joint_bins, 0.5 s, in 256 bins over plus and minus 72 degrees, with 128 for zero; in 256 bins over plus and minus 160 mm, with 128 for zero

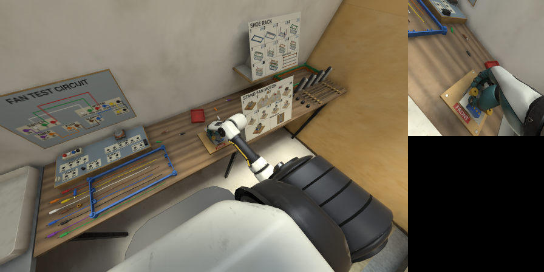R joints -4 26 109 34 -67 -12, 422 -307 895, 0 0 -100, 94 34 0, 24, tips 15 27 125, 24 66 126, 6 66 125, -10 40 66, -21 39 59. Torso joints 459. Base. Head -29 55. Camera 53 -37 1553, 50 -28 -82, -49 -87 0

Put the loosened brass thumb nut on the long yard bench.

140 139 114 170 114 73 0 132 160 113 125 111 121 127 113 121 128 129 125 129 128 126 128 128 128 128 128 128
